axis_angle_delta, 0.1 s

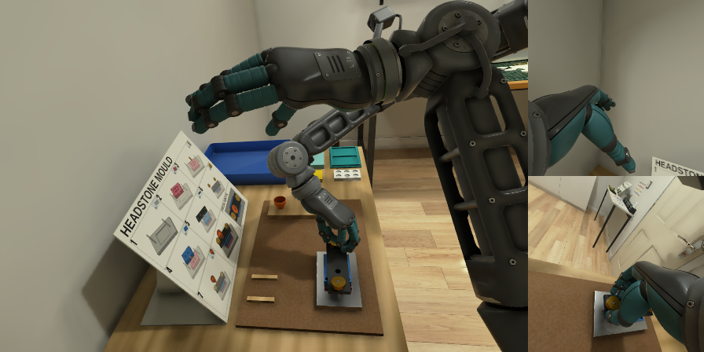R 445 -180 898, 1 1 -100, -88 47 0, 31, tips 15 23 124, 24 69 125, 6 70 126, -10 40 66. L 558 30 1296, 81 -15 -57, -52 -64 -57, 96, tips 15 12 123, 21 -106 124, 4 -106 125, -13 -107 122. Camera 465 371 1435, 18 -83 -53, -98 -14 -13

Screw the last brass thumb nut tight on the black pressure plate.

right position: 0.1 -0.1 0.1; rotation: -0.03 0.00 1.00 25.5; gripper: 3.1; thumb: 0.0 0.0 0.0; index: 0.0 0.0 0.0; middle: 0.0 0.0 0.0; ring: 0.0 0.0 0.0
left position: 0.0 0.0 0.0; rotation: -0.50 0.22 -0.84 0.1
